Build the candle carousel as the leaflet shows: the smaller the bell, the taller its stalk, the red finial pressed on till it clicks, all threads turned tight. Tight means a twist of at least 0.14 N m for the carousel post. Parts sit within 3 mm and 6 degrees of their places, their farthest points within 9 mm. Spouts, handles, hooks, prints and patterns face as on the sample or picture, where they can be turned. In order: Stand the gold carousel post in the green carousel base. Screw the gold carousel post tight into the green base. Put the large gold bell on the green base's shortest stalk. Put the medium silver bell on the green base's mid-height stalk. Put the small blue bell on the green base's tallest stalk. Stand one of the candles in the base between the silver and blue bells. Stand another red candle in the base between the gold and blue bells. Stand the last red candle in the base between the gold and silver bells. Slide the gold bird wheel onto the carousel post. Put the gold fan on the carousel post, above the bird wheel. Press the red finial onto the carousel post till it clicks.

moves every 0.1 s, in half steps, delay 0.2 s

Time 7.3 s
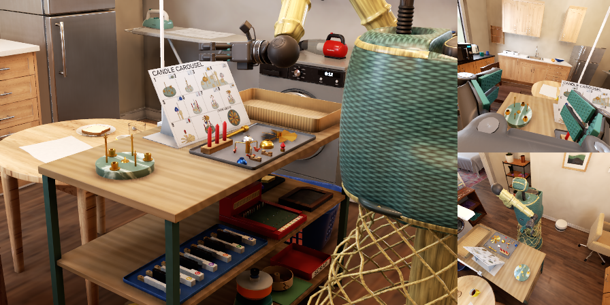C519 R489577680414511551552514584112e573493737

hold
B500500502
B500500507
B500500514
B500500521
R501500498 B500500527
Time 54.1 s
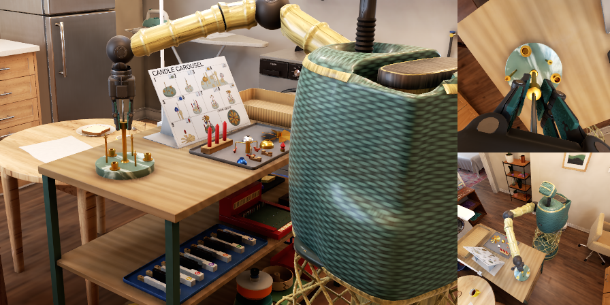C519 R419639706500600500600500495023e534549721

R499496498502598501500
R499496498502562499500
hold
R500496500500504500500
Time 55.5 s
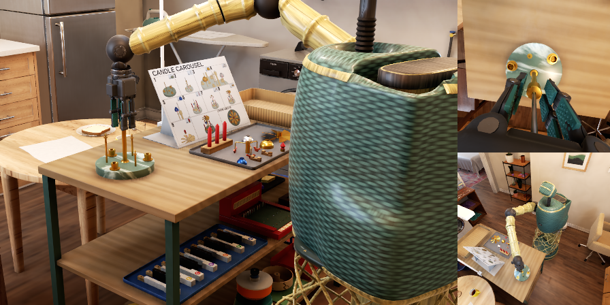C519 R418638706500600501575500433036e532542715

hold
R501500498500456500500
R501502498500410500500
R500502500500392500500
R499500502500392500500
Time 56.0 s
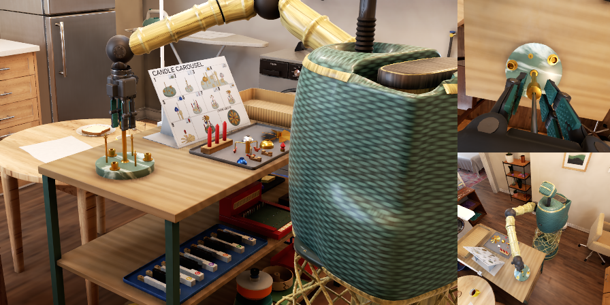C519 R418638706500600501588500452036e533545718

R500498500500394500500
R501500498500394500500
R500500500500394500500
R500500500500394500500
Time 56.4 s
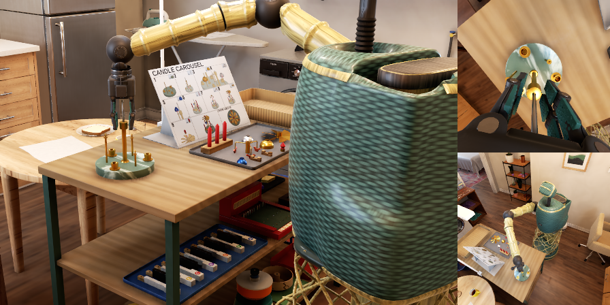C519 R418638706500600501595500531036e534552724

R500500500500396500500
R501502498501394498500
R500500500501394498500
R500500500498396499500
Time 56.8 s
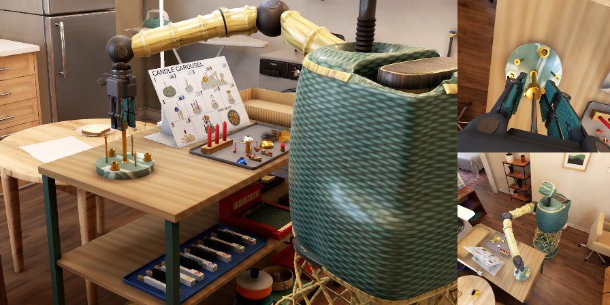C519 R418638706500600501544499590036e535559728

R500498500498396499500
R500500500500396500500
R498500499500394500500
R501500498500396500500
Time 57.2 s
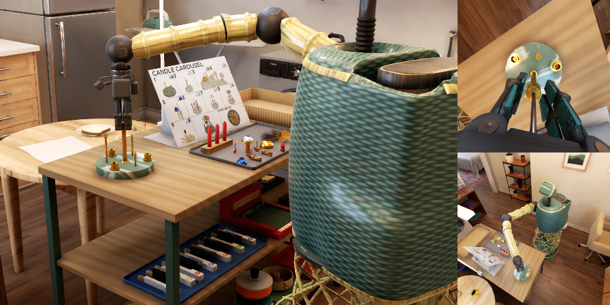C519 R418638707500600500467500594036e535565730

R500500500500396500500e501530511
R500500500500394500500
R500502500500396500500
R500498500500400500500
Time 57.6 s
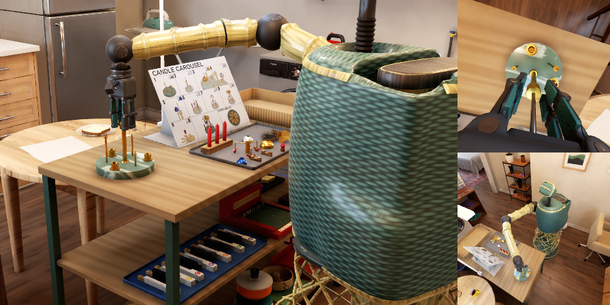C519 R418638707500600501409500542036e536571733

R501498498500400500500
R500500500500400500500
R500502500501400498500
R500500500500400500500
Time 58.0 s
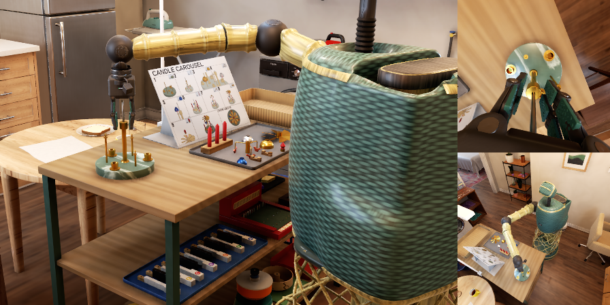C519 R418638706500600501405500467036e536575734

R501500498500402500500
R500500500500434500500
R498500499500474500500
hold
